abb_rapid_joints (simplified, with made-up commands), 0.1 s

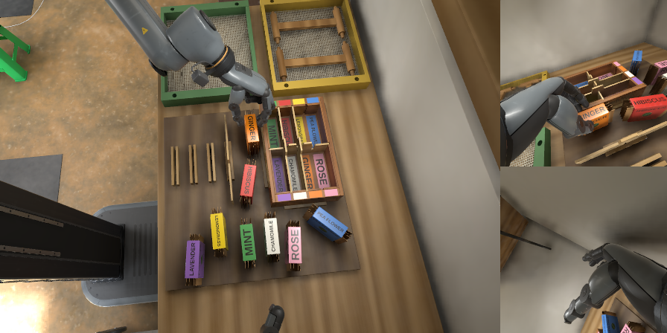R joints -19 7 -5 139 7 -39 102, 530 -241 336, 75 66 1, 64 -72 -26, 96, tips 17 -13 122, 29 106 124, 6 107 125, -18 107 121. L joints 24 75 -61 120 28 -33 85, 506 182 102, -5 -41 -91, -100 -2 7, 28, tips 17 -25 124, 25 -68 125, 6 -69 125, -13 -40 66. Torso joints 799. Camera 471 -152 722, 3 34 -94, 99 -10 0
T_ROB_R: MoveAbsJ [-18.5,7.2,-5.3,138.8,7.0,-38.8,102.2], v10, fine, tool0;
T_ROB_R: g_MoveTo 96.0;
T_ROB_R: Set_thumb [16.8,-12.7,121.9];
T_ROB_R: Set_index [29.1,105.9,123.5];
T_ROB_R: Set_middle [5.6,107.0,124.6];
T_ROB_R: Set_ring [-18.0,106.8,121.1];
T_ROB_L: MoveAbsJ [23.8,74.6,-60.8,120.5,27.8,-33.2,84.7], v10, fine, tool0;
T_ROB_L: g_MoveTo 27.6;
T_ROB_L: Set_thumb [17.0,-24.8,123.8];
T_ROB_L: Set_index [25.4,-68.3,125.2];
T_ROB_L: Set_middle [5.6,-69.5,124.9];
T_ROB_L: Set_ring [-13.1,-40.5,66.3];
Set_torso [798.6];

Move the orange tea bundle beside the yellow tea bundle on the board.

T_ROB_R: MoveAbsJ [-18.6,7.2,-5.3,138.8,7.0,-38.8,102.2], v10, fine, tool0;
T_ROB_L: MoveAbsJ [22.6,73.0,-60.9,118.8,25.8,-32.5,84.8], v100, fine, tool0;
T_ROB_L: g_MoveTo 24.2;
T_ROB_L: Set_thumb [17.0,-25.8,123.8];
T_ROB_L: Set_index [25.4,-64.3,125.2];
T_ROB_L: Set_middle [5.6,-67.5,124.9];
T_ROB_L: Set_ring [-13.3,-39.7,66.0];
